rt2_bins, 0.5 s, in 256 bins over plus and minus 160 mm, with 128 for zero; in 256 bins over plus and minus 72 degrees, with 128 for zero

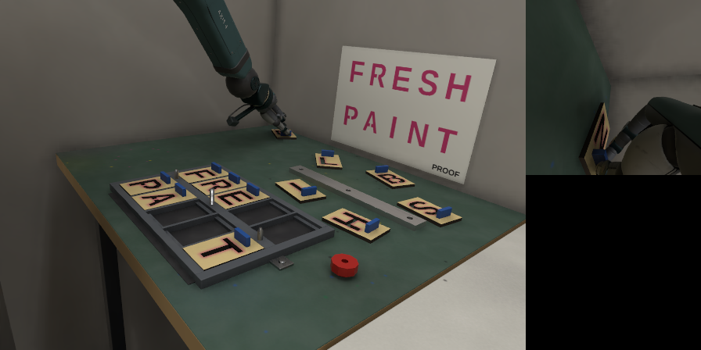R 718 -351 24, 24 -63 -74, 97 19 16, 0, tips 15 38 124, 16 56 125, 7 44 72. Base. Camera -320 -415 285, 93 11 -36, 14 -99 5

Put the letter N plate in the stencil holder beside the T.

0 130 151 127 150 132 119 255 128 129 128 129 127 128 128 128 125 128 128 128
